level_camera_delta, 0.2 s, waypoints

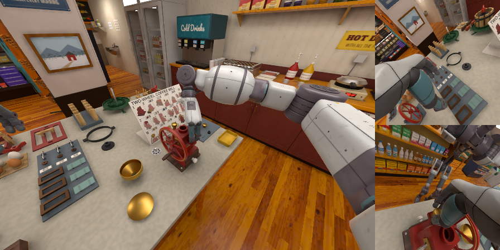R 27 384 428, 0 100 -1, 4 -1 -100, 23, tips 21 33 154, 34 75 155, 9 77 155. L -570 265 290, 0 100 0, 48 0 -88, 83, tips 22 -6 153, 34 -109 155, 9 -109 154. Base. Head -18 37. Camera 601, 0 61 80, 100 0 0

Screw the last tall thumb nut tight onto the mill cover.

R499499500500500500494t500502500i500494500m500495500 L499500500t500500500i500499500m500499500 B500500500
